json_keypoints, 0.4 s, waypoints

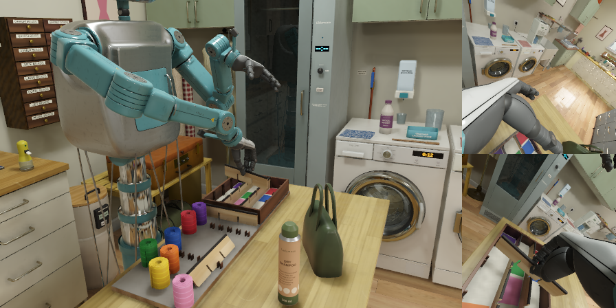R 453 21 125, 3 6 -100, 32 95 7, 0, tips 16 41 124, 22 53 125, 5 54 125. L 464 165 394, 67 -59 -45, -48 -81 35, 96, tips 15 12 123, 21 -106 124, 4 -106 125. Base. Camera 922 -1004 551, -43 85 -31, 90 44 -2
{"right": {"points": [450.0, 13.6, 244.5, 449.9, 11.5, 124.1, 456.2, 30.4, 125.5], "thumb": [16.3, 40.9, 123.7], "index": [22.2, 53.4, 124.9], "middle": [5.3, 54.1, 124.8]}, "left": {"points": [383.4, 235.7, 447.6, 436.3, 117.9, 414.4, 491.6, 211.4, 373.7], "thumb": [15.1, 11.9, 123.1], "index": [21.2, -105.6, 124.2], "middle": [4.1, -106.2, 125.3]}, "base": [0.0, 0.0, 0.000]}

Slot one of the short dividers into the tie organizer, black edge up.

{"right": {"points": [456.6, 71.2, 234.8, 457.0, 68.8, 114.4, 458.2, 88.8, 115.6], "thumb": [20.1, 72.0, 107.7], "index": [19.0, 32.5, 114.1], "middle": [5.1, 43.0, 119.0]}, "left": {"points": [383.4, 235.9, 447.6, 436.2, 118.1, 414.5, 491.6, 211.5, 373.7]}, "base": [-0.1, -0.1, 0.000]}
